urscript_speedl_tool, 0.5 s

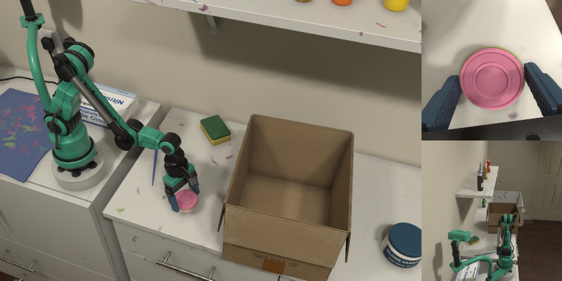R -63 827 609, 16 98 -14, -67 0 -74, 64. Camera 867, 0 71 70, 100 0 0

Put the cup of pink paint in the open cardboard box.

speedl(in_tool([0.076, -0.036, -0.142, 0.02, 0.03, -0.11]), a=5)
rq_move(54)
